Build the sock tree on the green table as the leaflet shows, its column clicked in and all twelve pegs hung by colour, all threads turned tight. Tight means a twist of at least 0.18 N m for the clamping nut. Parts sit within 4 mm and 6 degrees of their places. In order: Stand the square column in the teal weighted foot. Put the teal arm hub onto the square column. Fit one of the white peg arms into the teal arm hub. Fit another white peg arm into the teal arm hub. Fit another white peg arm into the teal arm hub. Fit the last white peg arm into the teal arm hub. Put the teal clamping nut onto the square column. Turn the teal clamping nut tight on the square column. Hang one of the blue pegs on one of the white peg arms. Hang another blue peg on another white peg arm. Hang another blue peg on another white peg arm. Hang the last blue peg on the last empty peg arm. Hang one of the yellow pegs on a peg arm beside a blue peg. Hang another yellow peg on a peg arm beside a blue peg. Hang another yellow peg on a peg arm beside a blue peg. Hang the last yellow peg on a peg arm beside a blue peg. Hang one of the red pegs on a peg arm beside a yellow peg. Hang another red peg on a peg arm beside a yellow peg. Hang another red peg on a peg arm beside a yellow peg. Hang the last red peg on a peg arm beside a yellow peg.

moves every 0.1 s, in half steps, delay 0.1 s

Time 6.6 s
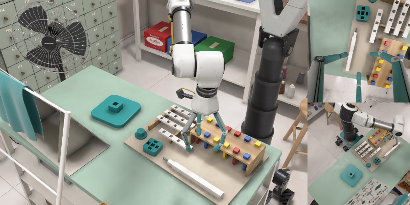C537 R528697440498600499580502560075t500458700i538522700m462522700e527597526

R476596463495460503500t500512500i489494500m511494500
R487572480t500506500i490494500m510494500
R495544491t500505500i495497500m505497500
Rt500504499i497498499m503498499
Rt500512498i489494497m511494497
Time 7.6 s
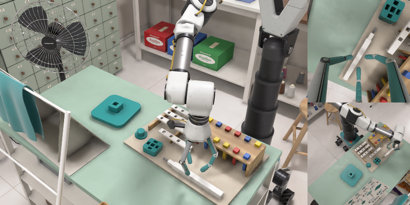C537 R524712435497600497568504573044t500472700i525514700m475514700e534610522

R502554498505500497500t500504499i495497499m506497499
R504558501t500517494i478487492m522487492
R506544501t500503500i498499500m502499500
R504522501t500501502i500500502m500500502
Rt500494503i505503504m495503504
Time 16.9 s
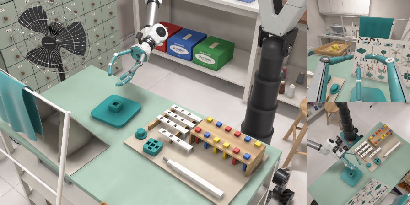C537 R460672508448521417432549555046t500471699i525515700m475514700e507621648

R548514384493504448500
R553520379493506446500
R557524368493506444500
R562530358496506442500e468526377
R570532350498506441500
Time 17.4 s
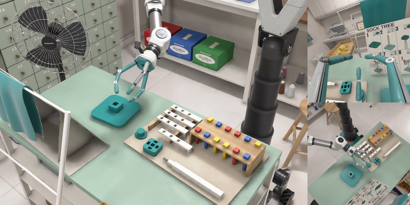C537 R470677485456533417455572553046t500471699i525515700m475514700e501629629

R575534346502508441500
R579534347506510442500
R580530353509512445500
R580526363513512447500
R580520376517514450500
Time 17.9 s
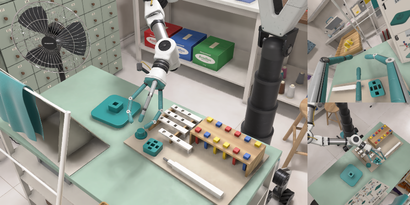C537 R484684456467549419489583555046t500471699i525515700m475514700e497630599

R578514387520516455500
R575510401525518458500
R573504413529522460500
R573500425533524461500
R575498438539528464500
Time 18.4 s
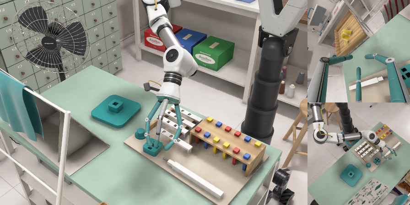C537 R498689436476568431520573565046t500471699i525515700m475514700e500623572

R575498452544530465500
R579502467550534466500
R580512481557538465500
R584532498563538466500
R582552510565536466500
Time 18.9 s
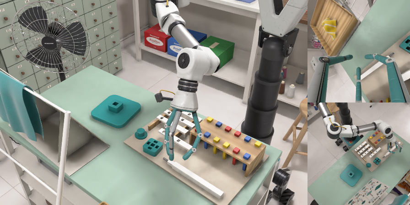C537 R512692430483590459549543575046t500471699i525515700m475514700e510614546

R576572519558530469500
R563578521549522474500
R546576518534514481500
R526566513520508489500
R513544506
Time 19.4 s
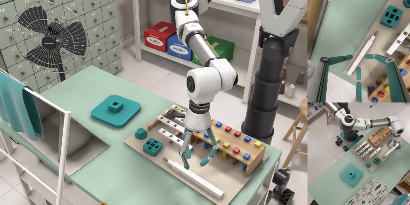C537 R525706435497600494567507574046t500471699i525515700m475514700e526618530

R508524503504500499500
R504508501
hold
R504500501500500500500
hold
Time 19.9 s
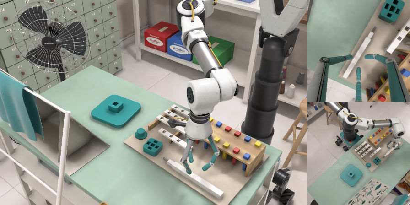C537 R526711435498600497567504574046t500471699i525515700m475514700e529619529

hold
hold
hold
R502498502
hold
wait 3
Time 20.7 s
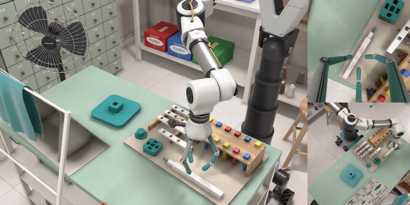C537 R525711436498600497567504574046t500471699i525515700m475514700e528620529

R500532498502500498500t500505500i495497500m505497500
R496560497504502499500t500511500i490494500m510494500
R496568497t500511500i490494500m510495500
R498550498504502499500t500510497i487492496m513493496
Rt500501500i499499500m502499500
Rt500506498i492494497m508494497
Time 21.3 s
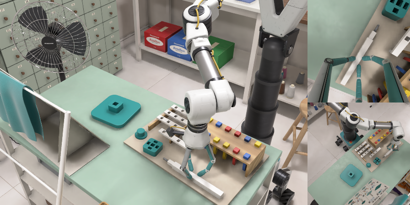C537 R525719435499600499568501573022t500482698i514510699m486510699e536624525

Rt500507499i492494498m507494498
Rt500510497i492493497m508493497
Rt500510498i492492497m508492497
Rt500512497i492491496m509491496
Rt500513497i491490496m510490496
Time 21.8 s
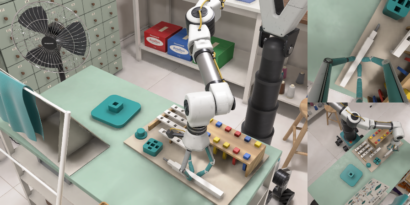C537 R525720435500600499568501573019t500482699i511509698m489509698e537625525

Rt500514496i489489495m511489495
Rt500515496i488488495m511488495
R502500502500500502500t500516495i487487494m512487494
R496484501495498503500t500517495i487486494m514486494
R488464500491494505500t500518494i486485493m515485493
R471448503482488509500t500519494i485485493m515485493
R458440507474482512500t500519494i487486494m512486494e403472571
R452438518467480515500t500517494i489486494m510487494
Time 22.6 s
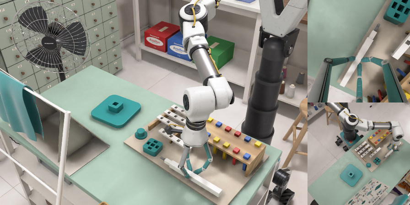C537 R521715435496600492564509576016t500481699i509508698m491508698e527622531

R449436528464480518500t500515495i487489494m513490494
R451430540464480520500t500515496i488490495m511490495
R455428553464482522500t500515496
R458420566463482524500i490490495
R460414579463484526500t500513496i493491496m507491496
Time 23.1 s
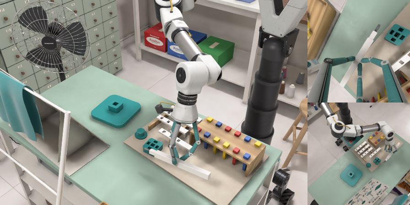C537 R510702441484593467551536578015t500481699i507509698m493509697e506617554

R462408593462486530500t500512497i495491497m505492497
R462402605464488534500t500511497i496492498m504492498
R464398618465490539500i496492498
R467394624466492543500t500510497i495493497m504494498
R468394630470494546500i496494497m504494498
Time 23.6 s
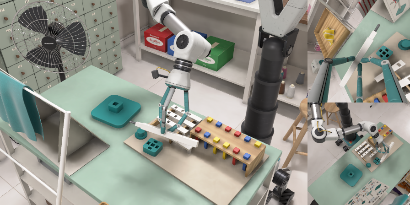C537 R500682459468577445533564570016t500481699i508509698m492509697e494615585

R469396635474498548500t500509498i497494498m503494498
R467398638477500553500
R466400640480504558500t500510497i495493497m504493497
R464404640483506562500i495493498
R461408637489508565500i496493498m503494498
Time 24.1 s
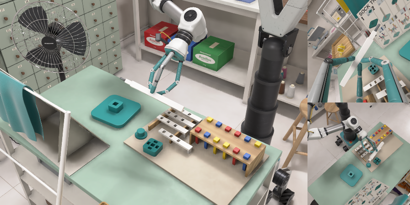C537 R491662485445552435507581559016t500481699i508509697m492509697e494614613

R457416635494510570500t500511497i495493498m505493498
R451422632500512573500i494492497e526488612
R444436630507514578500
R434450627514514584500
R421474621525516589500i495493498
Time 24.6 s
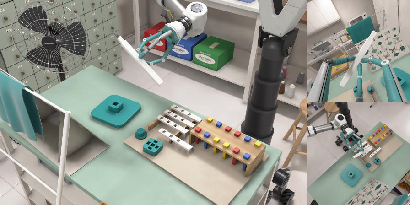C537 R479646511423520440473575560016t500481699i508509698m492509697e498613634

R410498615535514593500
R398534600548508591500t500510497i496493498m504494498
R393566583557502585500t500509497i497493498m503494498e524490553
R396602562559488569500i497494498e518490538
R408626539558474552500t500509498e517496533
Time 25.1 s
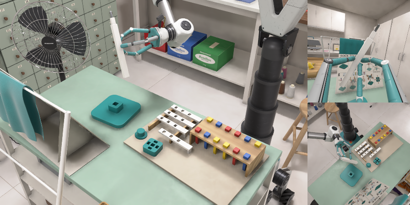C537 R459650530418490444443529577016t500481699i508509698m492509697e503612646

R432632521549462533500t500510497i496493497m504493498
R456626509542454517500t500512497i494492497m506492497
R477606502530452505500i495492497
R490588498523454498500
R496570499515466494500
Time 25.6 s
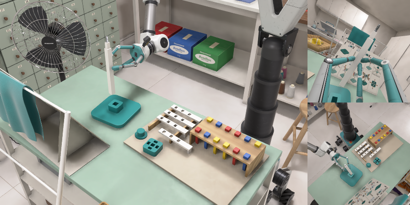C537 R451674531439495421421501561016t500481699i508509697m492509697e505612648

R500556500511478496500
R502538500t500511497i496493498m505493498
R504522499
R504510499
hold
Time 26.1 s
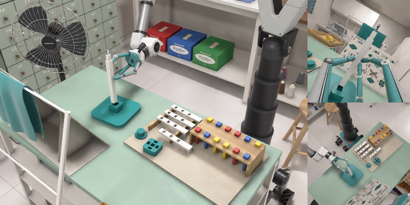C537 R451682530446500416416500554016t500481699i508509698m492509697e504613647

Rt500510497i497493498m504494498
hold
Rm503494498
hold
hold
Rm504494498
R504494499
Ri496493498m505493498
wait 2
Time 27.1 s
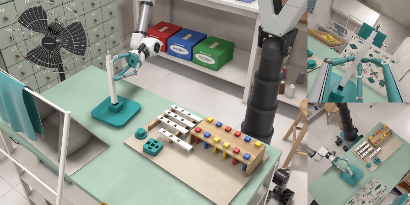C537 R451683530446500416416500554016t500480699i508509698m492509698e504613646

hold
R504500503500492502500i497493498
R505506509502486502500m504494498
R505510509502486502500
R503512507t500509498i498494499m503494498e502508500
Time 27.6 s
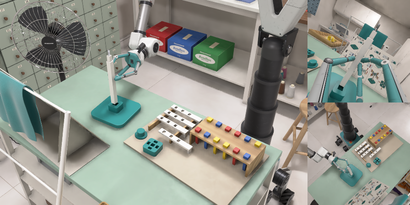C537 R452683531451500413413499549016t500480699i508509698m492509698e504613647

R504512503
R504514501
R504514501m502495498
R504514501t500508497i498495498m501495499
R502510500t500508498i499495499
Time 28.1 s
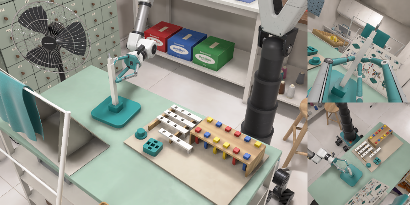C537 R452687531452500412412499548016t500480700i508509698m492509697e504615646

hold
Rt500511497i495493498m505493498
Ri494493497m506493497
hold
Rt500510497i497494498m504494498
R504498499t500514496i493492497m507492497
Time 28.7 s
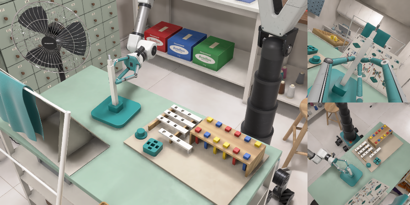C537 R452688531452500412412499548016t500480699i508508698m492508697e504615645

R504508499t500527490i477483488m523483488
R504518499t500541482i461473475m539474475
R504526501t500543479i460471472m541471472
R504528501t500544479i462469472m539470472
R504528501t500543480m539469472
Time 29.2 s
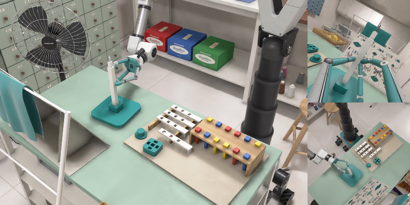C537 R452691531452500412412499548012t500483698i504509697m496509696e503617643

R504528501i462468472
R502524498i460470471m538468472
R504528501m539470472
R502528500
hold
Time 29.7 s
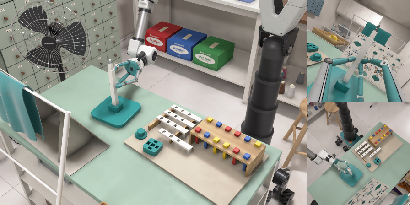C537 R452693531452498412412499548012t500483698i505509697m498509696e503620641

R502524500
hold
Rm537470472
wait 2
R502510500
R502498500
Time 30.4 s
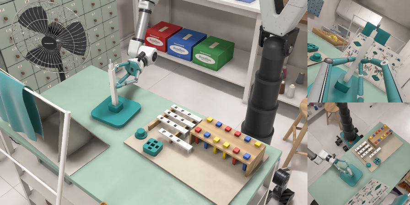C537 R452693531452498412412500548012t500483698i505509697m498509696e503620641

R502492500
R502488500
R502488500
hold
hold
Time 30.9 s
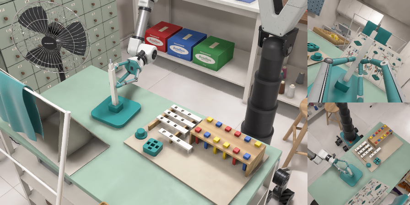C537 R452693531452501412412499548012t500483698i503509697m497509696e503618643

hold
R502494500t500533486i469477480m531477480
Rt500512496i489492495m511492495
R502496500t500499500i501500500m500500501
R504498503t500499500i501501500m499501500
R515498519t500499500i502501500
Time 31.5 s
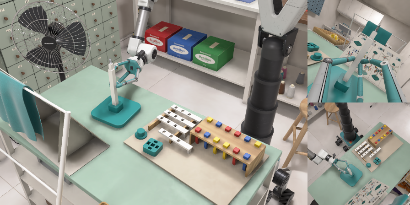C537 R452692531452500412412499548016t500479698i505510697m494510697e503618643

R526498541t500499500i502501500m499501500
R541500568t500495500i507503500m494503500
R549500585t500491500i514504501m486504501
R549498581t500493501i514503502m486503502
R543498570t500498501i510501502m489501502
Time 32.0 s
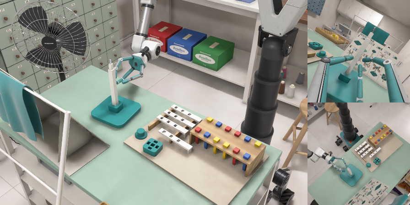C537 R458692543452500412412499548036t500471699i518514698m482514698e507616651

R531498546i505500501
R518498525
Rt500501500i502500500m498500500
hold
hold
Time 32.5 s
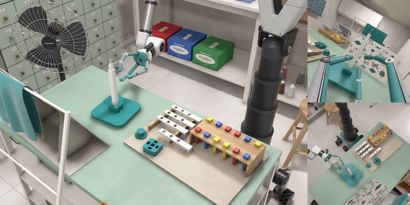C537 R461693549452500412412499548042t500473699i523514699m476514699e509614655

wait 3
R504498501
hold
hold
R517488483504496490500t500494500i505503500m495503500
R533478463509494481500t500488500i510506500m490506500
R547470439515488472500t500484500i514508500m486508500e507460521
R554470420519482469500t500485500i514508500m486508500
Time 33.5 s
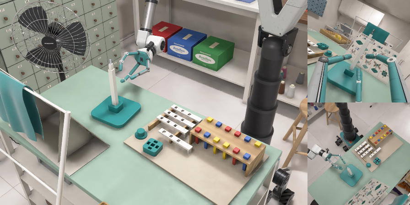C537 R465691545455507411411504546063t500461700i533519699m467519699e510611657

R552480405527476472500
R546494394533470475500
R536512384539468484500m499501500
R525526374546466494500
R516534371552470503500
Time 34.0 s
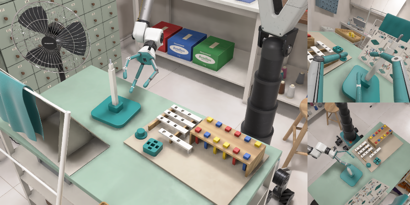C537 R474693524474531409405510530084t500452700i542524699m458524699e506607652

R509538374558476508500
R509534386557484510500
R513526397558490508500
R518516406556496505500e459478380
R524508409557500501500e463470368
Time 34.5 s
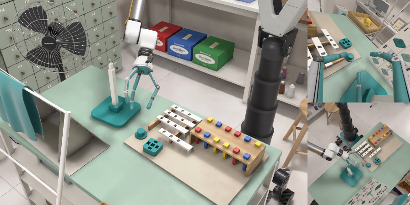C537 R476701503483561423402497520084t500452700i542524699m458524699e496603630

R531500410560504496500
R540490409561506490500
R545484412561506486500
R549478415562502482500
R551478415560494480500
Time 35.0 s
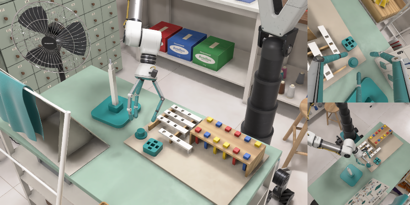C537 R481703488485587453402495521084t500452700i542524699m458524699e491595600

R551480415561484478500
R549492415556472481500
R544504420553462487500
R536520429546454494500
R526530440538450500500
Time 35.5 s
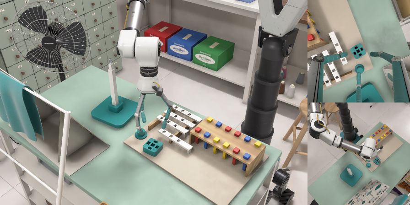C537 R490703475500599487400501502084t500452700i542524699m458524699e498598567

R517540458526458502500
R510542475515472505500
R506532489508486503500
hold
hold
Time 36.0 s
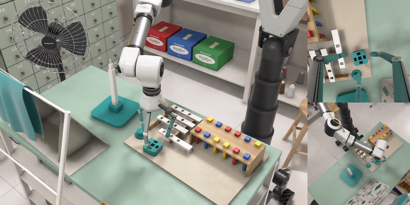C537 R492710470501600500401501483084t500452700i542524699m458524699e505604553

R502500500
hold
hold
R502530500t500505500i496497500m504497500
R502558500
R502566502t500505500i496497500m504497500
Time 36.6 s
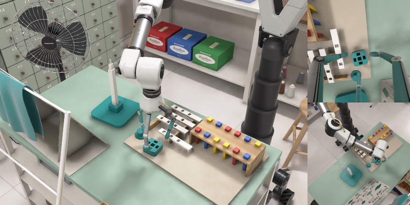C537 R492714470500600500401500483077t500456700i539522699m461522699e505607552

R502548500t500505500i496498500m504498500
R504524501t500505500i496498500m504498500
Rt500505500i496498500m504498500
Rt500505500i496498500m504498500
Rt500500499i496498500m504498500
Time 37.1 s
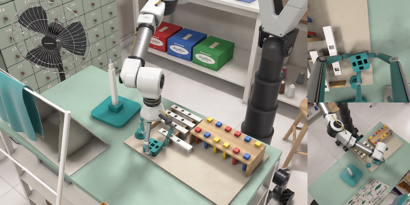C537 R492720470500600500401500483065t500461699i534519699m466519700e507611551

Rt500499500i500500501m500500501
R502498500t500509498i491495498m509494498
Rt500518497i480489495m520489495
Rt500523495i472484492m527484492
Ri474484492
R504492501
R504470501
R502440502i475483493
R494400511
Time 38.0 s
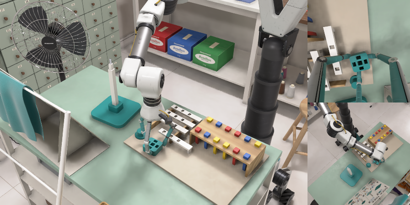C537 R492717470500600500401500483060t500464699i531519699m468519699e506609552

R485370526500498500500e469418539
R469356552
R455358576500498500500
R441366596
R435374607500498500500
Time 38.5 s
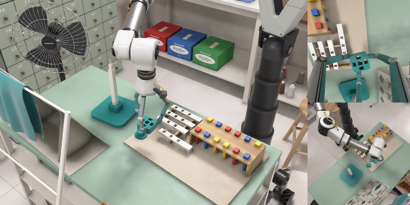C537 R485693480500600499402499482060t500464699i531519699m468519699e498592565

R431380610
R430382612502496498500i476482493
R430384612e484446605
R430384614502496498500e491448604
R430384614
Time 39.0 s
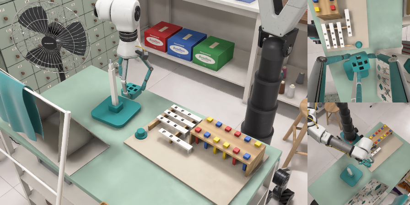C537 R471670501500600499402500480060t500464699i532519699m469519699e494580587

R430382614502498500500
R430382614502498500500
R431390610502498500500
R441428598
R452472579502498500500m524483493
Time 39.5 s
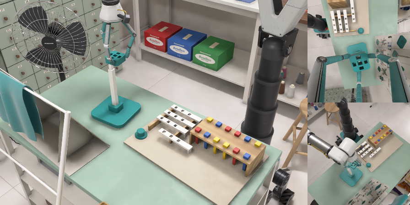C537 R457650523500600499402500479060t500464699i532519699m469519699e494573605

R471512550
R485530526
R497528508
R502520502
R504508501
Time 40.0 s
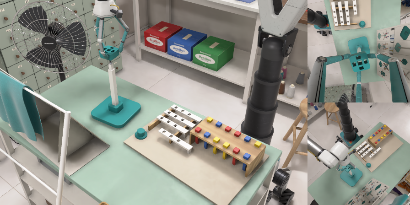C537 R453653529500600500402500478060t500464699i531519699m469519699e494575609

hold
hold
hold
R504510499e499502496
R504522499500502500500
R504532499
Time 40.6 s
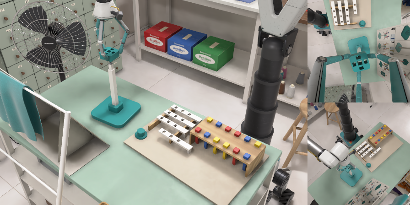C537 R453655529500600500402500478060t500464699i531519699m469519699e494576609

R504532499
R504528501
R504522501
R504518501
R504516501
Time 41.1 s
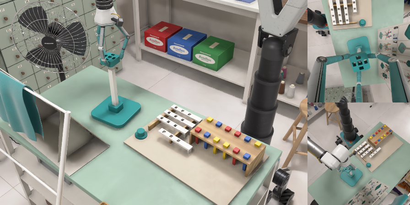C537 R453661529500600500402500479060t500464699i531519699m469519699e493578608

hold
hold
hold
hold
R504510501500496500500
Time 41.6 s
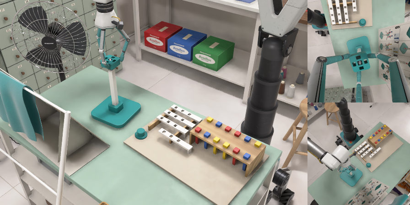C537 R453663529500600500402500479060t500464699i532519699m469519699e493579608

R504520501500494500500t500522495m524482493
R504528501
R504526501
R504516501
hold
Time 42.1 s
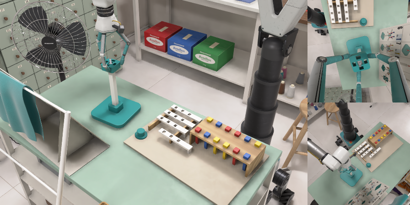C537 R453667529500600500403500477060t500464699i531519699m469519699e493581608

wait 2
Rt500511498i488491497m512491497
R504498501t500500501i500500501m500500501
R504496501t500499500i501500500m499500500
R504492499t500499500i501501500m499501500
R504480499t500498499i501501499m498501499
R504464499t500498500i502501500m498501500
R504454499t500496500i504502500m496502500
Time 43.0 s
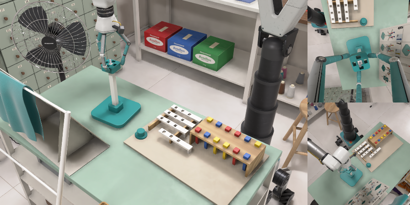C537 R453666529500600500403500477067t500460699i534521699m466521699e493580608

R504452501i503501500m497501500
R502464500
Ri501500500m499500500
R504490501
hold
